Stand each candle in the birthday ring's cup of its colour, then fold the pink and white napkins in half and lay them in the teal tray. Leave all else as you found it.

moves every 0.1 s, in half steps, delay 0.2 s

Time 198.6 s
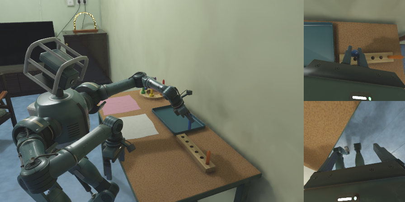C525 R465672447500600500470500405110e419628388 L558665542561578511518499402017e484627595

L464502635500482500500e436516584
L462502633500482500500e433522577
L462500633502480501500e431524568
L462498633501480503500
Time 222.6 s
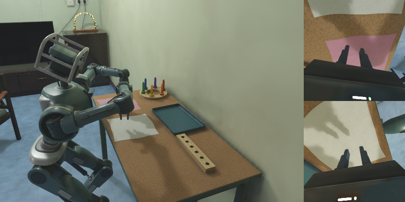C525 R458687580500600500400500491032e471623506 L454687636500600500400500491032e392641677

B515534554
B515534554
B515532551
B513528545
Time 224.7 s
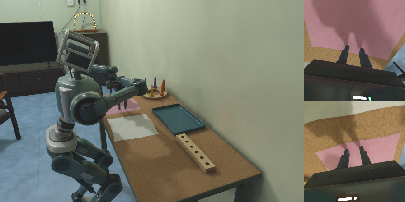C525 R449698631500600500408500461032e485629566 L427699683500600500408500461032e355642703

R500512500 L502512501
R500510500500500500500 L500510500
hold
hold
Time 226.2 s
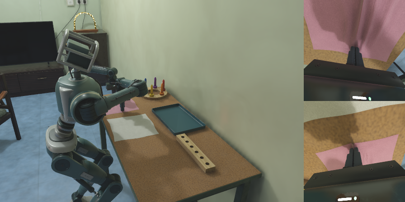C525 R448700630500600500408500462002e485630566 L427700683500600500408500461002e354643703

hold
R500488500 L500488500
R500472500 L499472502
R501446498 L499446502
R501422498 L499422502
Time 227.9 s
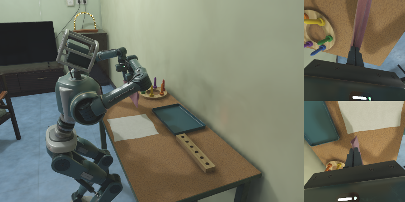C525 R481658618513599507409515462002e491612539 L459658671513599506409515462002e392624703

R619504453505500485500 L615504458507500485500e592482463
R619504453505502485500 L613504457508498484500
R617506452503500484500 L613504457508498484500
R617504452504500482500 L613504457507500485500
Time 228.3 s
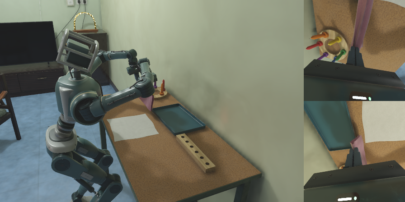C525 R503658610522597511411525462002e494614529 L480658663522597509411524462002e407620698

R619506453506500483500 L613506457507500485500
R619508451505500485500 L613508457507498485500
R617512452505500485500 L613512457507498485500e572500429
R619514453504500482500e502516475 L613514457508500484500e569504424
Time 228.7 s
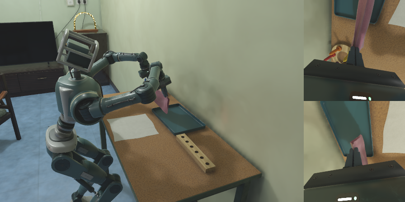C525 R530658600533593516415537463002e496619518 L507658652533593514415536463002e429619683

R617516450504502482500 L612514459508500484500e565510418
R615518452505502485500 L610518460507498485500
R605520457504500487500 L600518464507498485500
R588518462502500486500 L584518469506500487500
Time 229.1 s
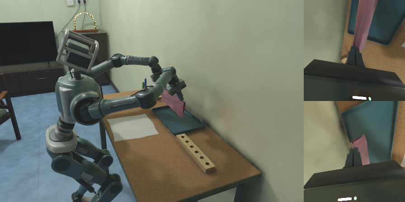C525 R554660591543588520419547465002e497623514 L532660643543589518419547464002e444621665

R564514473501500490500 L561514480505500491500
R540510482500500494500 L537510489
R520506490 L517504499503498497500
L505502504
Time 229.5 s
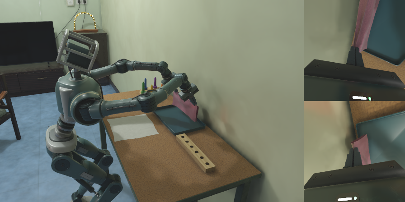C525 R570663585548585522423553466002e497626514 L546663637548585521422553465002e450625652

R505502497499502497500
hold
hold
hold
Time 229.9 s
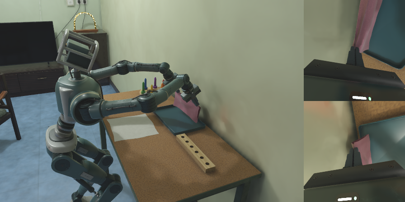C525 R572663584549584523423554466002e498627514 L549663636549584522423554465002e451626649

R503516499 L501516509
R501530503 L499530510
R493550502 L491548510
R482560496501500498500 L479556506503500499500
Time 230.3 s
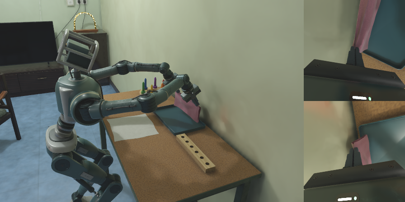C525 R572664584549584523423554466002e498627514 L549664636549584522423554465002e451626650

R468562487 L463560496e484510547
R456558479 L452556486501498498500
R449556475499500497500 L447554482501498498500
R448556472 L447554482503500499500
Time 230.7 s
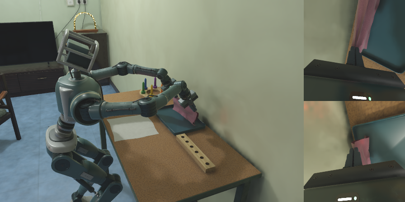C525 R567676584550583523424555466002e497632507 L543676636550584522424555466002e449629659

R450556473 L447554482503500499500
R449556475501500498500 L445554482
R449556475 L447554482503498499500
R452554474499502497500 L449552483e493510515
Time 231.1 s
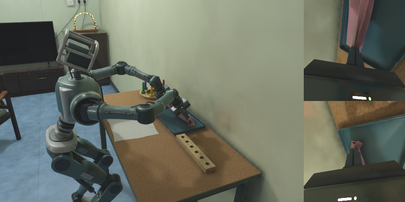C525 R555686579551583524425556466002e495636497 L532687631552583522425556466002e446632666

R463544479 L460542487e494508511
R473532485 L473530493502500501500e499506504
R488518492 L484518499
hold
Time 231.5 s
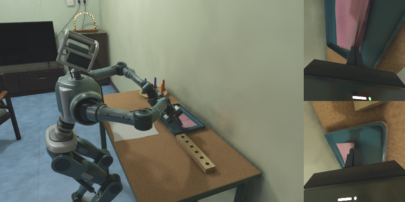C525 R547695575552582524425557467002e493639492 L523695627552582523425557466002e445634668

hold
hold
R501504496500500500514 L499504504502498501515
hold
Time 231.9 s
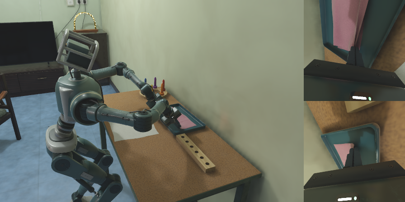C525 R545697574552582524425557467002e493640491 L522697626552582523425557466002e445634668

L499504502500500500500
hold
hold
hold
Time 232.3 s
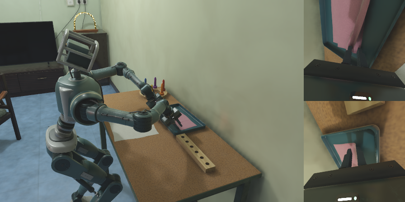C525 R545697573552582524425557467016e492640490 L521697627552582524425557466017e445634668

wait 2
R485500495 L485498493
R470494488e490490480 L471494486
R469478486497500503500 L469480486499500504500
R474462489495500509516 L474462489497502509516
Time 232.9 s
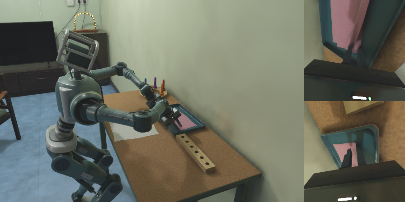C525 R544697573552582524425557467016e492640490 L520697626552582523425557466017e445634668

R470440490494500519500 L472440491492502518500
R458426488491502528500 L462428487489502528500
R428444483487504534500 L437444479487504532500
R397474474486506535500 L412474473487506534500e484480516
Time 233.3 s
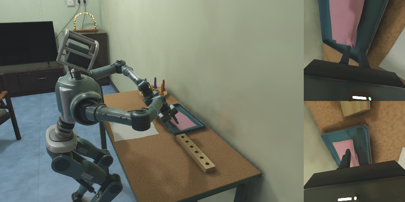C525 R536687570544588520420548465032e490633487 L513687623544588519420548464032e442627670

R382496469487508534500 L397496468489506534500e486490516
R376506467487506532500 L391506466489506532500e488500517
R378516468489506528500 L389518466489506528500e490510518
R378524466489506526500 L389526467489504526500e490514518
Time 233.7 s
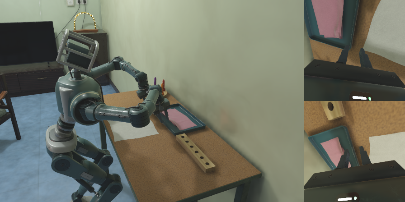C525 R518682565525596511410527465032e489630485 L496682618525596510410527464033e440625673

R382534467492504523500e487508477 L390534468492502523500
R392540469494502519500e488510479 L399538469494502517500
R420534476496500513500 L423532477496502511500
R450524486497500508500 L450524486497500508500
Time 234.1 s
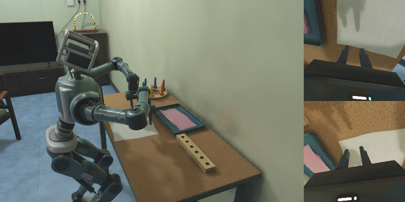C525 R492687557507600503406507466032e486631480 L473687610506600502406507466033e438627676

R475512494 L475514492
R489506496499500502500 L491506495499500502500
R496502499499500502500 L496502499499500502500
hold
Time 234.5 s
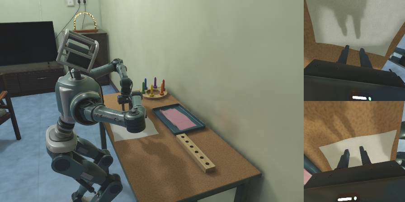C525 R479692553501600500406501466032e485633478 L461692606501600500406501467033e438630677

hold
hold
hold
R501518496500502500500 L503516499500502500500
R502534494 L504532499
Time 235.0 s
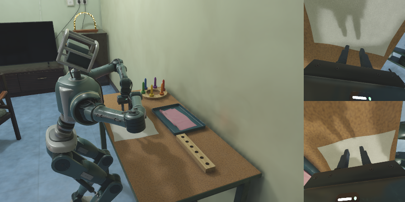C525 R479692553500600500406500466032e485633478 L460692606500600500406500467033e438630677

R502538494500502500500 L504538499500502500500
R501532496 L504534499
R499526497498502499500 L503528499
R501522498500502500468 L500522500500502500468
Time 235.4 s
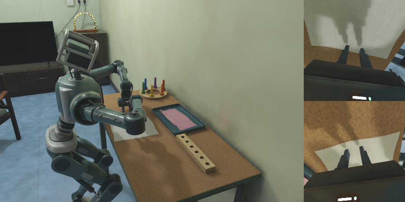C525 R479698552500600500405500468032e485635478 L461698606500600500405500468033e439633677

R500514500500500500500 L500514500
L500510500500500500500
hold
hold
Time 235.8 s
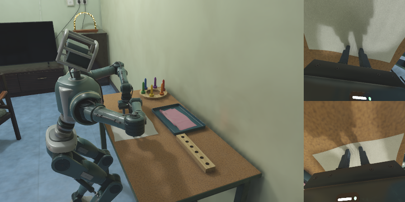C525 R479701552500600500405500469023e485637478 L461701606500600500405500469023e440636676

hold
hold
hold
R503510499
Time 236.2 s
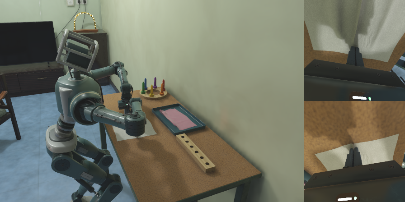C525 R479701552500600500405500468002e485637478 L461701606501600500405501468002e440636676

R503508499 L499508502
R503506499 L499506502
R503498499 L499498502
R503490499 L499490502
R500490500 L499490502
hold
R500498500
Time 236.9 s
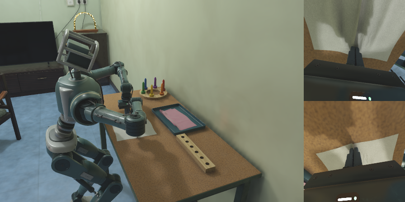C525 R479700552500600500405500468002e485637477 L461700606500600500405500468002e439635677

hold
R500498500 L500498500
R500488500 L500486500
R501470498 L499470502
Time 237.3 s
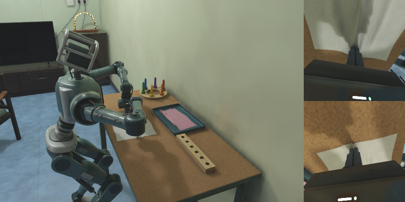C525 R479699552500600500405500468002e485636478 L461700606500600500405500468002e439635677

R501442498e493470496 L499444502
R500418500 L499420502
R502396501500500500500 L501398503e489444496
R506386502 L505386504502500501500e485436495
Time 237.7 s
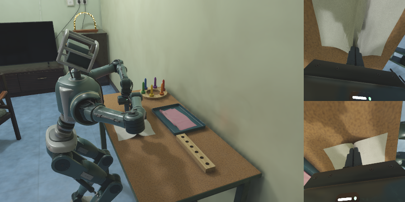C525 R479690552500600500405500468002e484633477 L461691606500600500405500468002e438631677

R520390504501500498500 L518390510503500497500e485442493
R540404513502498494500 L535404516504500495500e488454492
R568428523504498489500 L563430525505498491500
R593456531505498485500 L587456531507496485500
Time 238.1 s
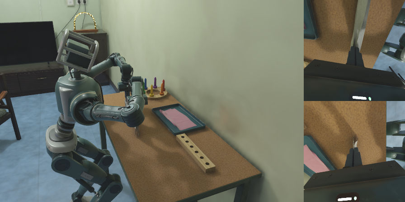C525 R484664553502600501405503468002e483622479 L465664608503600501405503468002e435617676

R612480537506496481500 L606480537506496481500
R620496539505496478500e520496534 L611496541507496479500e510500489
R625502541506498477500e520496536 L615504542509496480500e514502484
R625504541508498477500e521502539 L617504543509496480500e518506478
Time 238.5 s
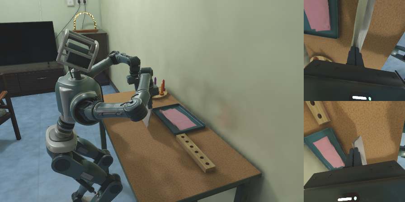C525 R502658560512599505407513466002e485621484 L483658614513599504407514466002e435615674

R626506539508496477500e522506541 L617506543509496480500e520510477
R626506539506496477500e521506545 L617506543509496478500e521510473
R623510541506496477500 L617508543509496478500e525514468
R623512541508498477500 L617512543509496478500e526518466
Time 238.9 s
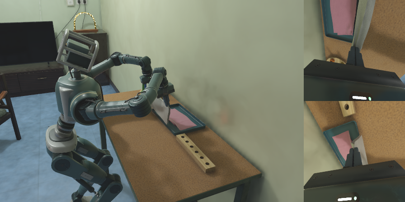C525 R528657570527596511411529465002e490620492 L507658623527596511411529465002e439616670

R624516539508498477500 L615516542509496478500e527522463
R622518538508496477500 L613520541509496480500e530528455
R611522534507496479500 L603520538509496480500e531528451
R594520529504498482500 L588520533508496482500e526526452
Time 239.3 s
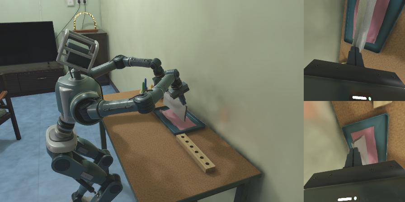C525 R554659580540590518417544465002e494622504 L531660632540590517417544465002e445619662

R570516519502500486500 L563516525506498487500
R545512511501500490500 L541512518504500493500
R522508503 L520506511504500495500
hold
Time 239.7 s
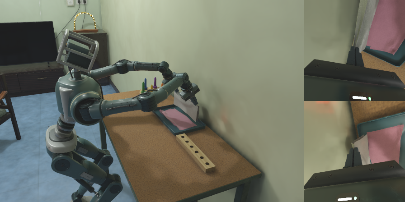C525 R571662586548585522423553465002e497626515 L548663638548585521422553465002e451625651

hold
hold
hold
hold
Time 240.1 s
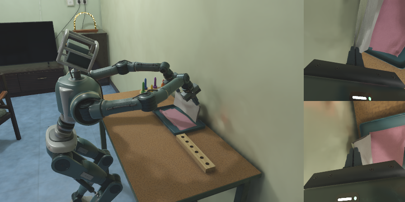C525 R573663586549584522423554465002e498627517 L549663638550584522423554466002e451626650

hold
hold
hold
hold
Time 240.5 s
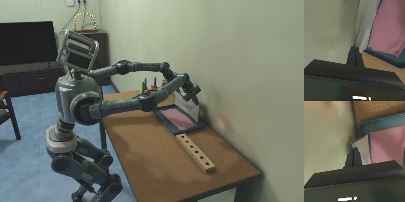C525 R573663586549584522423554465002e498627517 L549663638550584522423554466002e451626650

hold
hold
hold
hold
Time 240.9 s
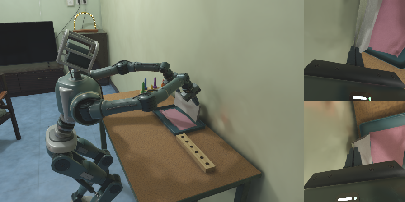C525 R573663586549584522423554465002e498627517 L549663638550584522423554466002e451626650

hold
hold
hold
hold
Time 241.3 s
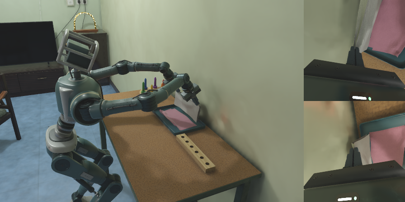C525 R573663586549584522423554465002e498627517 L549663638550584522423554466002e451626650

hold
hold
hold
R507518498 L503518505
R507532498 L503532505
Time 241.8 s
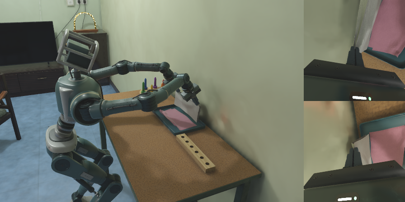C525 R573663586549584522423554465002e498627517 L549663638550584522423554466002e451626650

R496548494 L493548502
R481558487501500498500 L478554495503498499500
R465558480 L462556487
R452556474499500497500 L449554481501500498500
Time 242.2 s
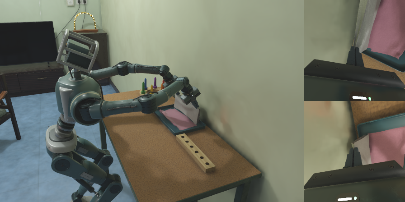C525 R572669586549584522423554465002e498629516 L548670638550584522423554466002e451628652

R446554474499500497500 L444554479501500498500e484502543
R446556474 L444554479503500499500
R446556472501500498500 L444554479503500499500
R446556472 L444554479
